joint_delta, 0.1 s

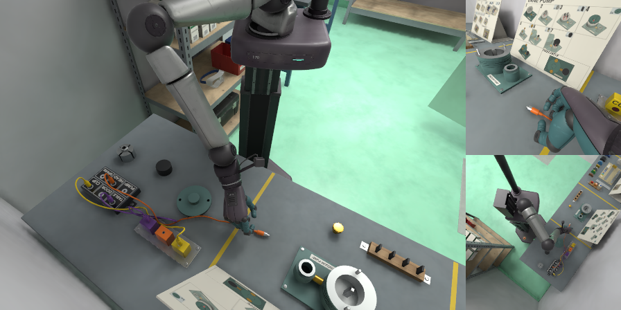R joints 49 93 29 98 -43 -26 3, 496 1 30, 4 50 -86, 100 -9 0, 10, tips 17 29 106, 17 65 108, 6 43 74, -10 41 66, -21 39 59. Torso joints 906. Base. Camera 834 -36 752, -64 -6 -77, -9 100 0

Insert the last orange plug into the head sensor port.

R498504498497501497498501t500499500i500500500m500500500r500500500l500500500 B500500500
